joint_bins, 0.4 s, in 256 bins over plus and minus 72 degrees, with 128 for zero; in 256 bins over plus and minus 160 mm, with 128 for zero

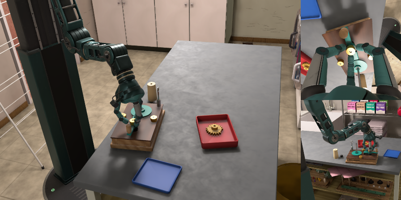R joints 6 13 88 -7 -61 -169, 520 -56 93, 0 0 -100, -96 27 0, 31, tips 0 -24 152, 21 12 153, -20 12 153. Torso joints 821. Base. Camera 1246 -664 747, -61 59 -52, 73 68 -7

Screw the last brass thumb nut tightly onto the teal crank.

121 132 121 96 115 182 15 128 132 127 123 126 126 132 126 126 128 128 128 128
